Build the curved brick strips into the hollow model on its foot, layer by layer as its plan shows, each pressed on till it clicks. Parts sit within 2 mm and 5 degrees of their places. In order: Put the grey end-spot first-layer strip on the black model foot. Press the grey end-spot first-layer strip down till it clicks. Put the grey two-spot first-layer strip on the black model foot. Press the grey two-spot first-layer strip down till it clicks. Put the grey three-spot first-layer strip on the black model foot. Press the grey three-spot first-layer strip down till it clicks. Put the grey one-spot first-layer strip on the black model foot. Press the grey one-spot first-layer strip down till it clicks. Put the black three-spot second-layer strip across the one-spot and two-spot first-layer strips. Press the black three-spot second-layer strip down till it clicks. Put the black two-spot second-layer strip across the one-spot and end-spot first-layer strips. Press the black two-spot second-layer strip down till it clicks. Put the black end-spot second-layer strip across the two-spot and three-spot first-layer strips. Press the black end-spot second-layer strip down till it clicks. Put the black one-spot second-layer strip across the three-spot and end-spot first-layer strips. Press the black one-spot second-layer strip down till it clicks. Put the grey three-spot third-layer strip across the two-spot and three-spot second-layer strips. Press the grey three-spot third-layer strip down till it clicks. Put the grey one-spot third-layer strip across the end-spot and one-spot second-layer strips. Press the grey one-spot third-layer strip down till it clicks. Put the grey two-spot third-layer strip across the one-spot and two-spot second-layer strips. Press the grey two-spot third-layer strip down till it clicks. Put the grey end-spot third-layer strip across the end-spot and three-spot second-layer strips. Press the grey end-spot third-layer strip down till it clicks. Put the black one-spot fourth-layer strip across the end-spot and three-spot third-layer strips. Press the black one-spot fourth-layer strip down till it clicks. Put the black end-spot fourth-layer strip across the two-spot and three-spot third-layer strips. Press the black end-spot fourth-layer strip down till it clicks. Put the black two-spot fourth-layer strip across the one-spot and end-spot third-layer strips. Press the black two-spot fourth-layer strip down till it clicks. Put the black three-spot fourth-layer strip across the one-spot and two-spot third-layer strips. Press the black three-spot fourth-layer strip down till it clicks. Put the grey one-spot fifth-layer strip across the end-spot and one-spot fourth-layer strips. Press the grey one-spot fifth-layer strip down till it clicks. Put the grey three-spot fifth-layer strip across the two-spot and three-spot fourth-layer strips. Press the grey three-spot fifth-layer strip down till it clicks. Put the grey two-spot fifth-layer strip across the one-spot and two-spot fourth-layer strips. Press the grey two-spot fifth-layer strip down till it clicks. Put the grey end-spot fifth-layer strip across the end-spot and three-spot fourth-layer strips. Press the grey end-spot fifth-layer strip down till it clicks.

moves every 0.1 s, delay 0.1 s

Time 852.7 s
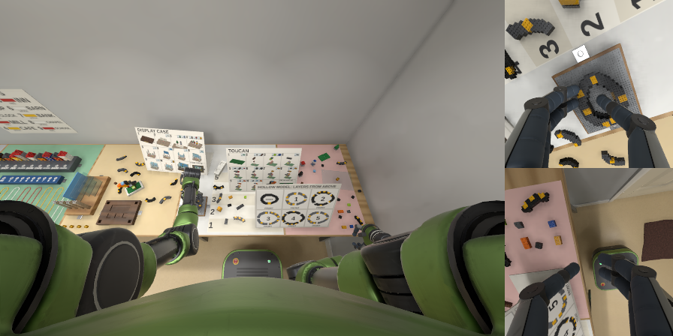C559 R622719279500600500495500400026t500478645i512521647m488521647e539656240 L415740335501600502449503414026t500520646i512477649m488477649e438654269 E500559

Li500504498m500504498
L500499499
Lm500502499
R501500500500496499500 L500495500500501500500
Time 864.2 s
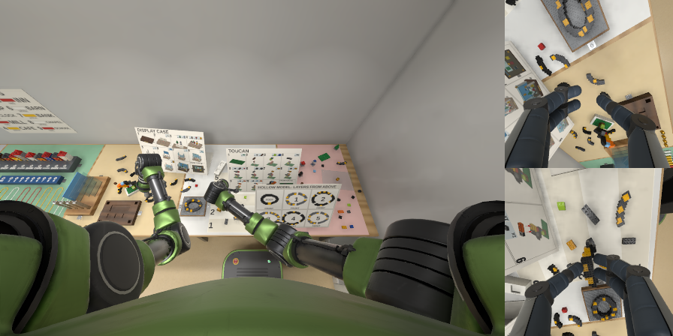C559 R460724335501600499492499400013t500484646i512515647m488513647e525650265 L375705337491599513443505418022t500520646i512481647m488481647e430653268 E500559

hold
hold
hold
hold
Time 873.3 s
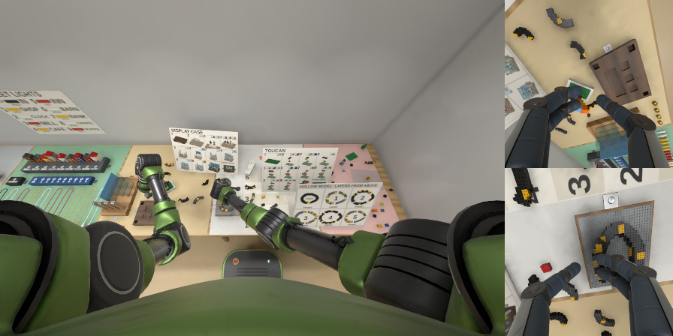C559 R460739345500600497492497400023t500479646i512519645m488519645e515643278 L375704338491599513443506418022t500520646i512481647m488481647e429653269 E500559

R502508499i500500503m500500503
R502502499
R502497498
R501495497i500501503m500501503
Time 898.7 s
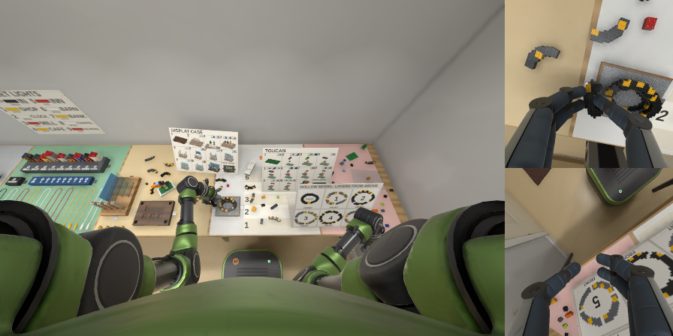C559 R622720279500600500416500554023t500479646i512519647m488519647e541656235 L441734333498600500600502508010t500515645i512487646m488488647e441657249 E500559

L520511497500521500500
L510509498500512500500
hold
hold
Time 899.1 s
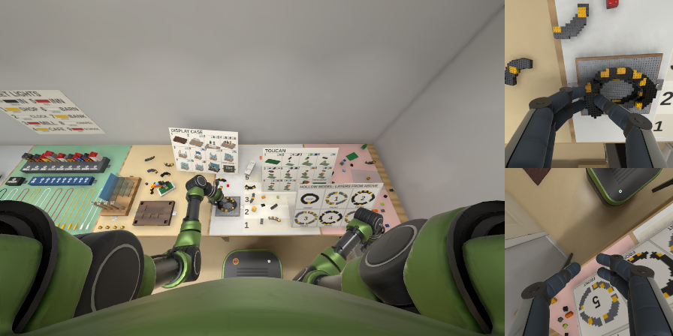C559 R622720279500600500416500554023t500479646i512519647m488519647e541656235 L448737332497600500599503485011t500516646i512488646m488489647e441657252 E500559

hold
L499501498500501499500
L499503498500502499500
L499504498
L500505499
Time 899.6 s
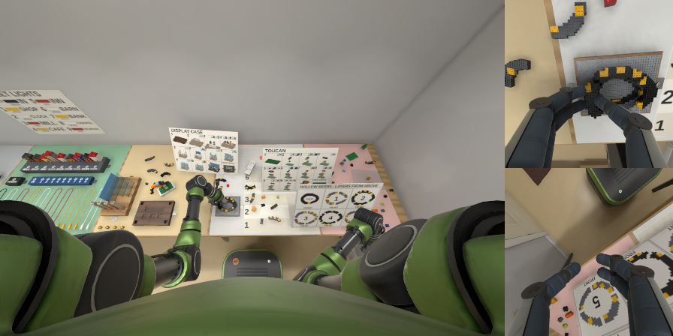C559 R622720279500600500416500554023t500479646i512519647m488519647e541656235 L448738332498600500599502484011t500516646i512488646m488489647e441657252 E500559

L501504500
L502504501
L502503501
L501503500
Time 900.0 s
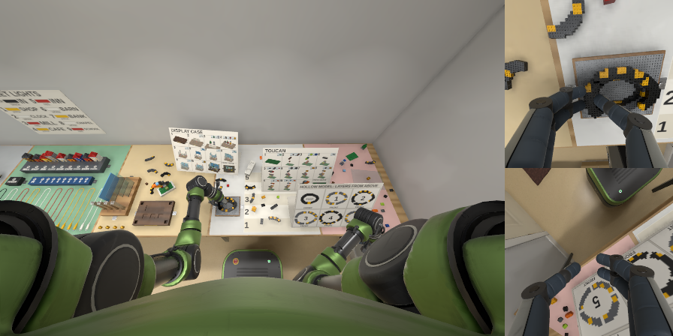C559 R622720279500600500416500554023t500479646i512519647m488519647e541656235 L448739332498600501598502483011t500516646i512488646m488489647e441657253 E500559

hold
L500501499
L500501499
hold
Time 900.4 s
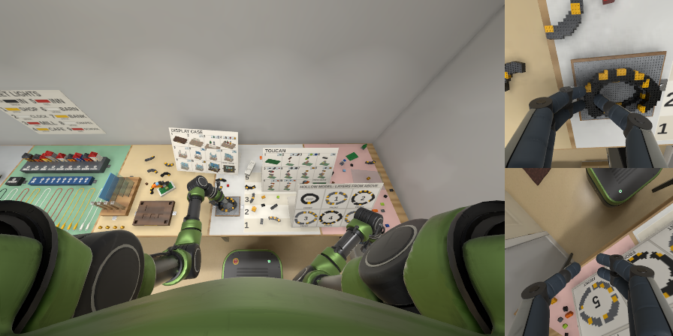C559 R622720279500600500416500554023t500479646i512519647m488519647e541656235 L448740332498600500598502483011t500516646i512488646m488489647e441657254 E500559

hold
hold
L500499499500500501500t500496499i500502500m500503499
Lt500499500i500501500m500501500
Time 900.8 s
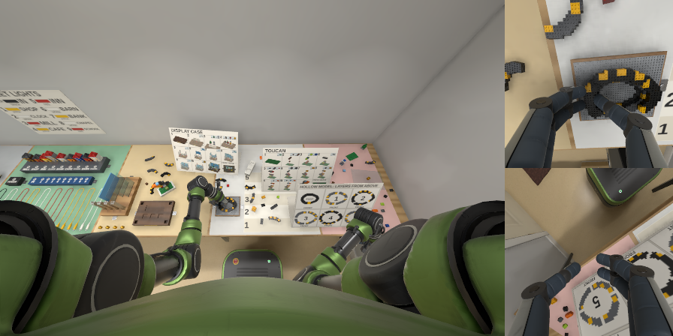C559 R622720279500600500416500554023t500479646i512519647m488519647e541656235 L448740332498600500598502483011t500516646i512488646m488489647e441657254 E500559

Lt500501500i500499500m500499500
Lt500502500i500498500m500498500
Lt500504500i500496500m500497500
Li500496500m500497500
Lt500502500m500495500
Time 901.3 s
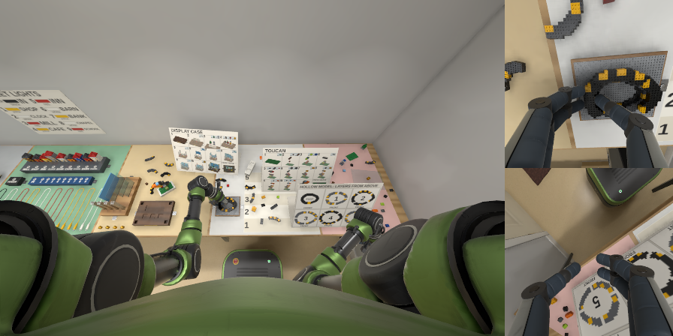C559 R622720279500600500416500554023t500479646i512519647m488519647e541656235 L448740332498600500598502483015t500518646i512486646m488486647e441657254 E500559

Li500498500
hold
L500498499i500499500
L500496499
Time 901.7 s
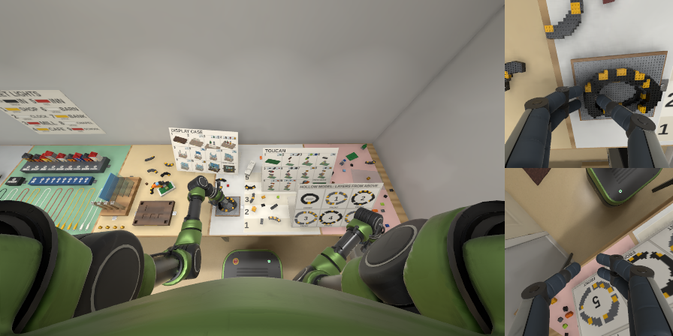C559 R622720279500600500416500554023t500479646i512519647m488519647e541656235 L449740332498600500598502483021t500520646i512482646m488482647e441657254 E500559

L500493499
L500491499
L502492498
L504494498
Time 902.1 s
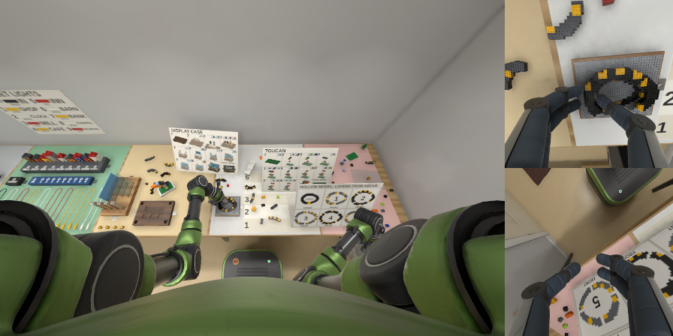C559 R622720279500600500416500554023t500479646i512519647m488519647e541656235 L449739332498600500598502483021t500520646i512482647m488481647e441657253 E500559

L504497498
hold
hold
hold
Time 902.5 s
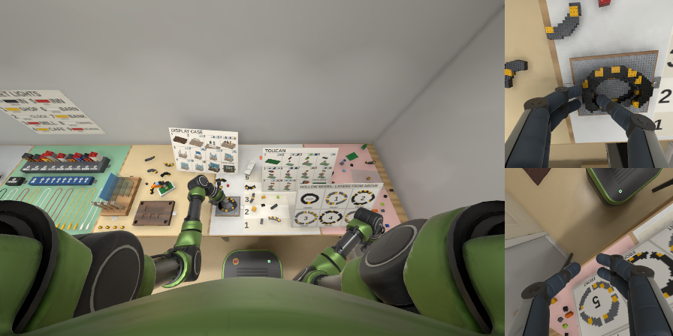C559 R622720279500600500416500554023t500479646i512519647m488519647e541656235 L450737332498600500598503483021t500520646i512482647m488481647e441657252 E500559

L506499497
L512499495
L514500494
L512502494
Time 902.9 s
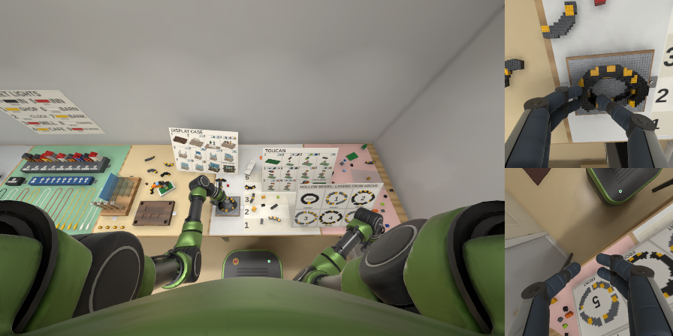C559 R622720279500600500416500554023t500479646i512519647m488519647e541656235 L452737331497600500598503483021t500520646i512482647m488481647e441657251 E500559

L507504496
L503507498
L501510499
L500513499
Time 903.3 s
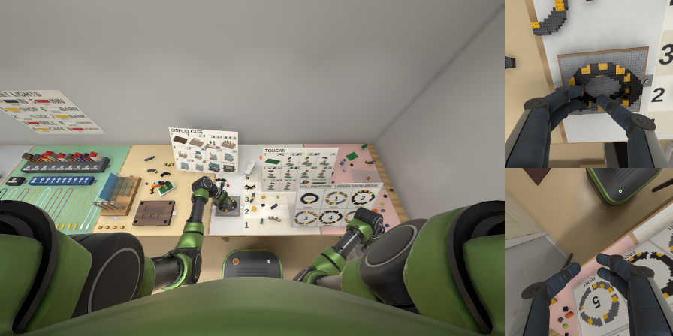C559 R622720279500600500416500554023t500479646i512519647m488519647e541656235 L454738330497600500598503483021t500520646i512482646m488482646e442657251 E500559

L500516499
L500517499i500499501
L501517499i500498502
L502515499499501498500i500497503m500498503
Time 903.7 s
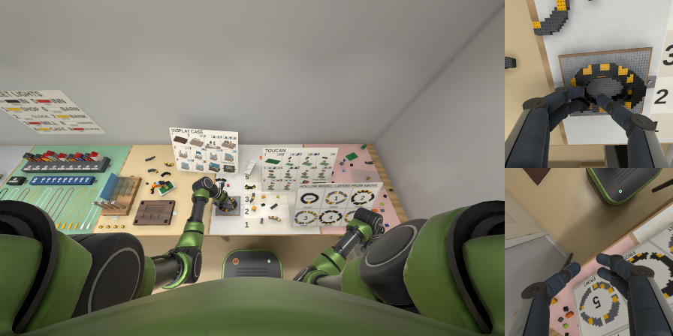C559 R622720280500600500416500554023t500479646i512519647m488519647e541656236 L454740332496600501598504483020t500520646i512483644m488483644e442657253 E500559

L502509499
L502503499i500496504m500497504
L501501499i500496504m500497504
L501501499i500496504
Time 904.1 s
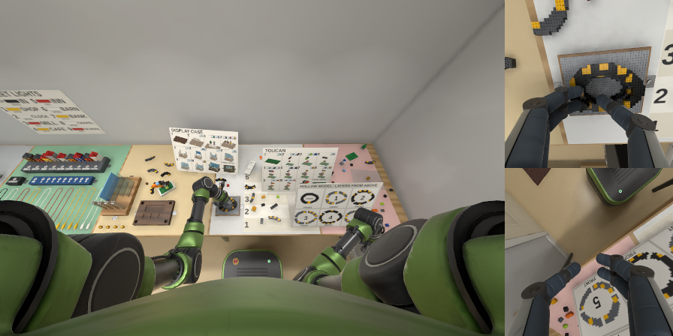C559 R622720280500600500416500554023t500479646i512519647m488519647e541656236 L454739331496600501598504483021t500520646i512482646m488482646e442657252 E500559

L500506499m500498503
L500512499
L500516499
L500519499
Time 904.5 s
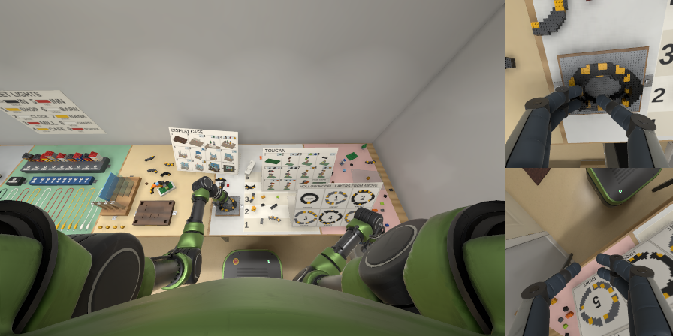C559 R622720280500600500416500554023t500479646i512519647m488519647e541656236 L454739331497600501598503483021t500520646i512482647m488481647e441657252 E500559

L500519499m500498502
L500518499i500496502
L501511499
L501505499i500495503
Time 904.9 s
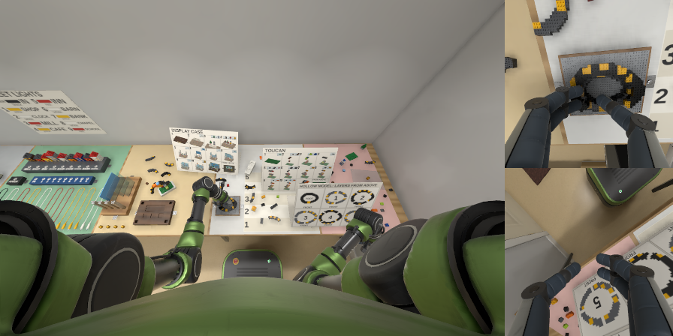C559 R622720280500600500416500554023t500479646i512519647m488519647e541656236 L454739332496600501598505483020t500520646i512483646m488483646e441657253 E500559

L500500499m500496503
L497496500i500495502
L490496503i500495502
L483496505m500497501
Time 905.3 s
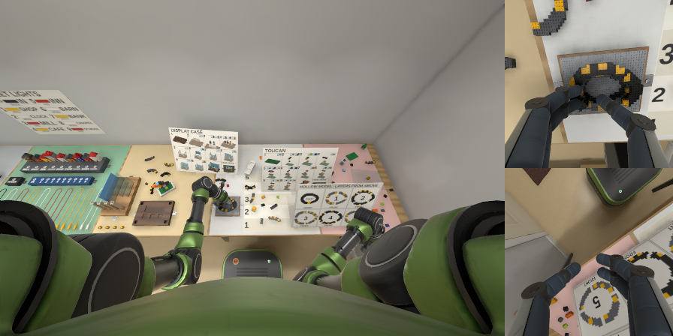C559 R622719279500600500416500554023t500479646i512519647m488519647e541656235 L454738330497600500598503482022t500520646i512480648m488481648e442657251 E500559

L484497504i500501499
Li500502498m500500499
Li500503498m500502498
Li500502499
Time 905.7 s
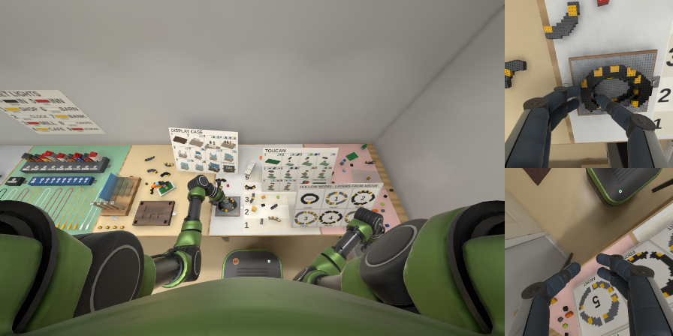C559 R622719279500600500416500554023t500479646i512519647m488519647e541656235 L450737332498600500598502482023t500520646i512480647m488480648e441657252 E500559

hold
hold
R504500491500503500500 L494494500502504500500t500501500i500499500m500499500
R508500482500507500500 L487489501503509500500
R514500470500512500500 L476487501505519501500
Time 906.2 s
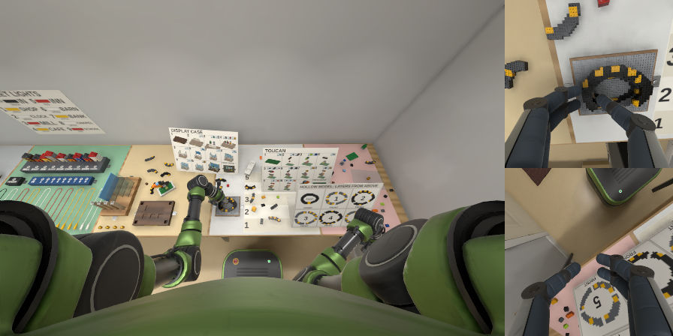C559 R623719278500600500417500555023t500479646i512519647m488519647e541656235 L449736332498600501598502480022t500520646i512481647m488481647e441657252 E500559

R518500462500515500500 L467490502507528502500m500499500
R520500459500516500500 L459494502508536504500
R519500461500515499500 L455497503508540506500
R515500468500512499500 L453499503507543509500
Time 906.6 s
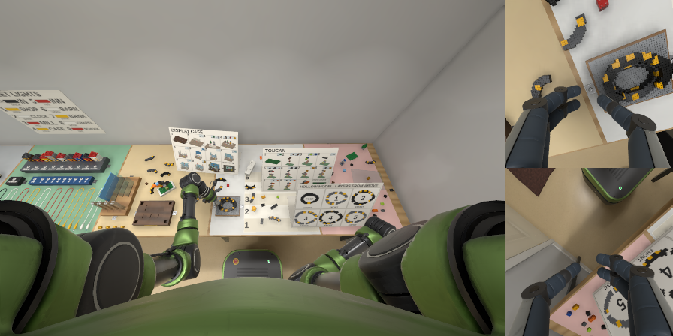C559 R628720267499600500427499568023t500479646i512519647m488519647e540656237 L438733333497599510587507451024t500521646i512480647m488480647e440657253 E500559

R511500476500509499500 L452500503507543510500
R506500485 L451500503505544511500
L450499503502544512500
R501499497499501500500 L450499504498544512500
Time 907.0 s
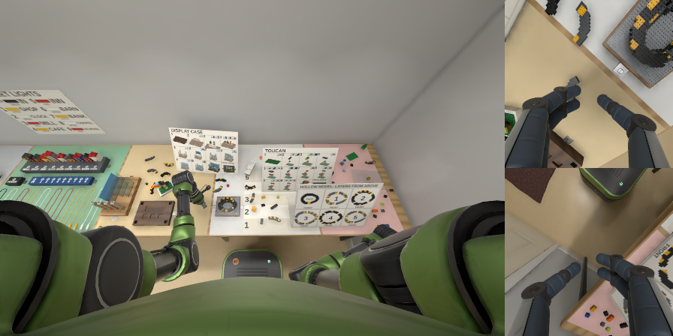C559 R632720259500600501434500575023t500479646i512519647m488519647e541656239 L422733335494598520553520417024t500521646i512480647m488480647e439656256 E500559

L451499504495543512500
L456500504492538508500
L463500504490532505500
L473499503490523502500
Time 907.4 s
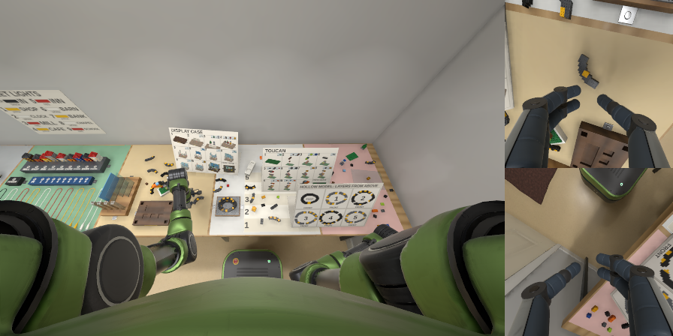C559 R632719259500600500434500575023t500479646i512519647m488519647e541656239 L407733336493598518507519402024t500521646i512480647m488480647e436655262 E500559

L482499502491516500500
L490499501493509499500
hold
hold
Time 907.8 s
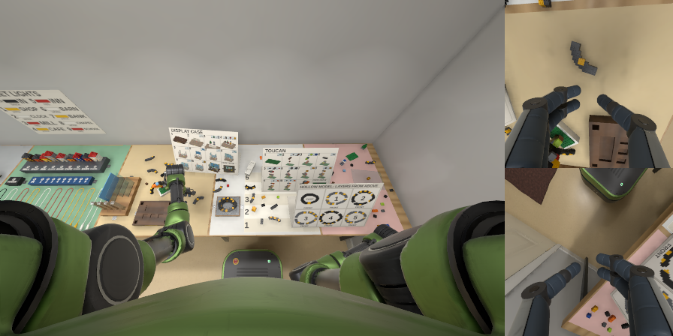C559 R632719259500600500434500575023t500479646i512519647m488519647e542656239 L401733337496599510489509401024t500521646i512480647m488480647e433653270 E500559

hold
hold
B502498500
B508491500
B517480500
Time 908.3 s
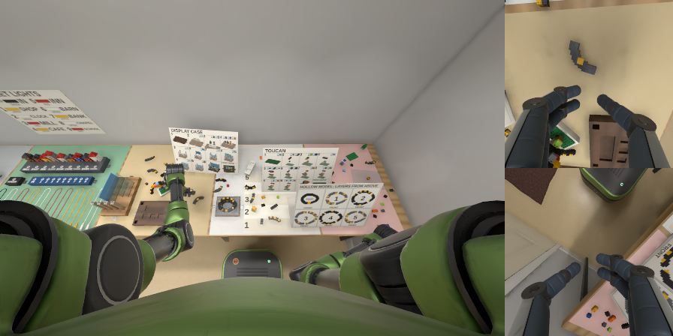C559 R632719259500600500434500575023t500479646i512519647m488519647e542656239 L401733337496600509489508401024t500521646i512480647m488480647e433653271 E500559

B526469500
L505499502500500501500 B533461499
R505504503500500501500 B539455499
B542451499
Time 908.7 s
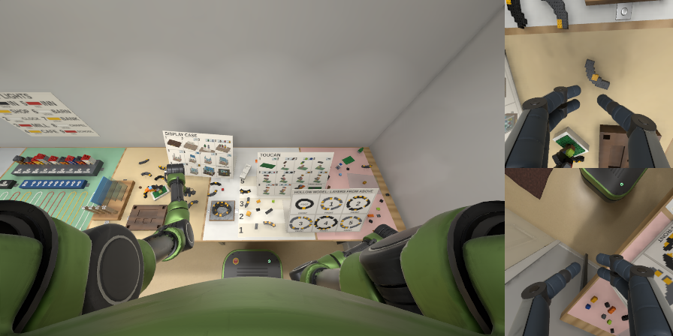C559 R634719260501600500434500575023t500479646i512519647m488519647e544656241 L402733338496600509489509401024t500521646i512480647m488480647e435653273 E500559

B542451500
B540453500
B537457500
B531464499
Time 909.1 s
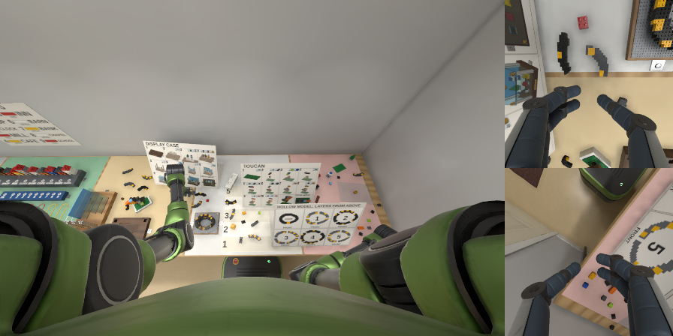C559 R632720259500600500434500575023t500479646i512519647m488519647e540656238 L400733336495599509489508401024t500521646i512480647m488480647e432653270 E500559

B523473499
R498498498 B515483500
B507492500
hold
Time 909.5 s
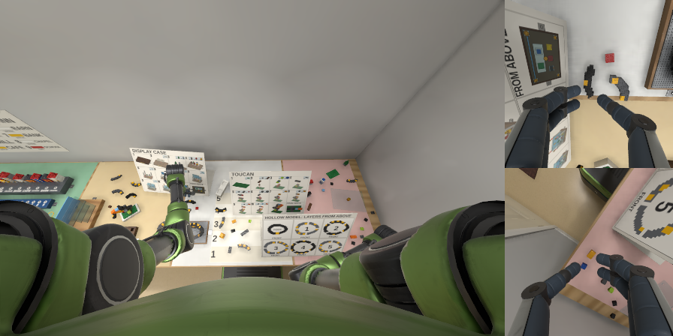C559 R631720258499600500434500575023t500479646i512519647m488519647e539656238 L400733336495599509489508401024t500521646i512480647m488480647e431653269 E500559

hold
hold
hold
hold
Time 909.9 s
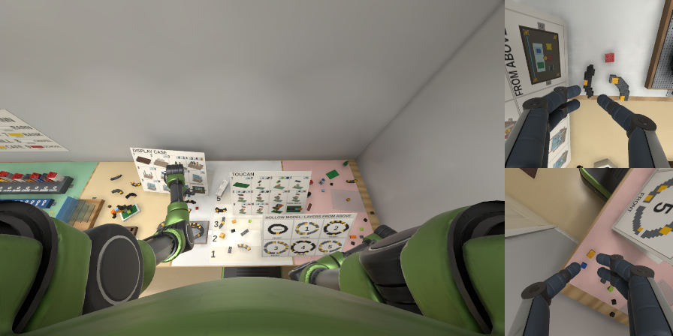C559 R633719259500600500434500575023t500479646i512519647m488519647e542656240 L401733337496599509489509401024t500521646i512480647m488480647e434653271 E500559

hold
hold
hold
hold
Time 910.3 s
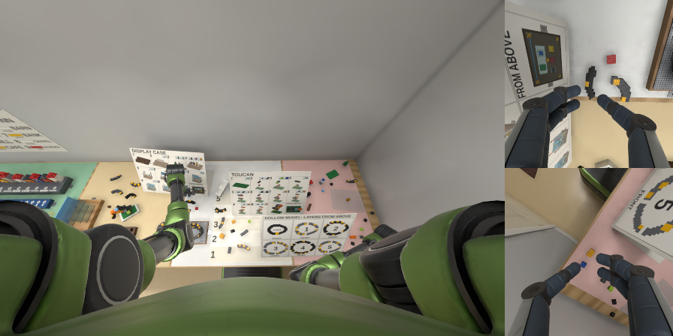C559 R632720259500600500434500575023t500479646i512519647m488519647e541656239 L401733337496599509489508401024t500521646i512480647m488480647e432653270 E500559

hold
hold
hold
L500507502498500499500
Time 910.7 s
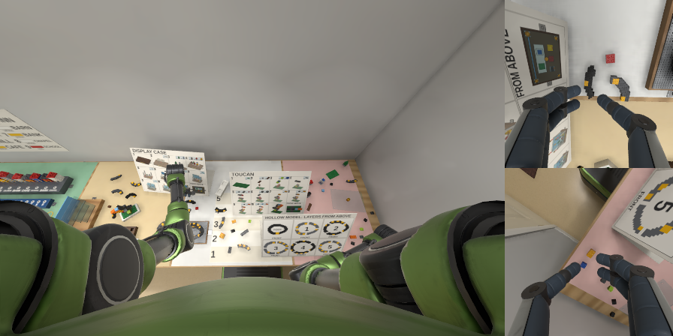C559 R632719259500600500434500575023t500479646i512519647m488519647e542656239 L401733337496599509489509401024t500521646i512480647m488480647e433653271 E500559

L500514503496500497500
L500518505494499496500
L500517504494499496500
L499511503
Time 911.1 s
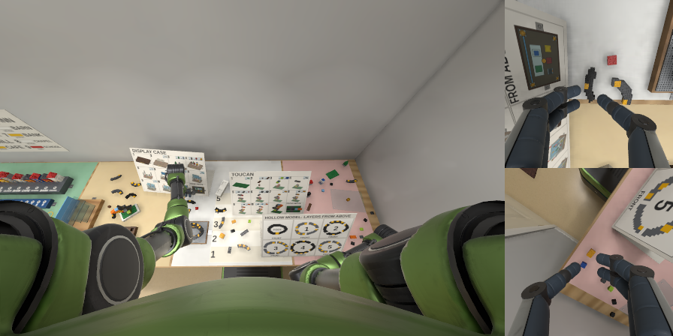C559 R632720259500600500434500575023t500479646i512519647m488519647e541656239 L401737338498600505489505401024t500521646i512480647m488480647e431651276 E500559

hold
L500501499
hold
hold
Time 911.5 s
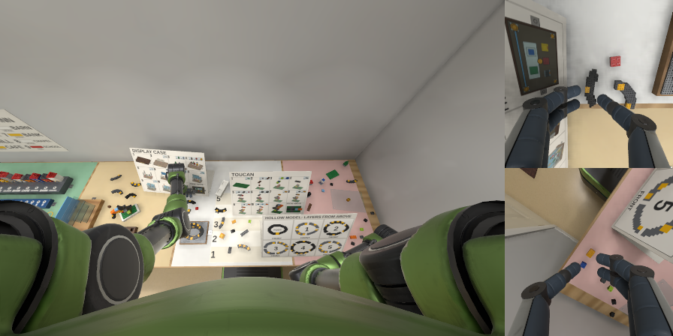C559 R632720259500600500434500575023t500479646i512519647m488519647e541656239 L401740338500600502490502401024t500521646i512480647m488480647e429649280 E500559

hold
L500507499500501500500
L500514499
L500519499
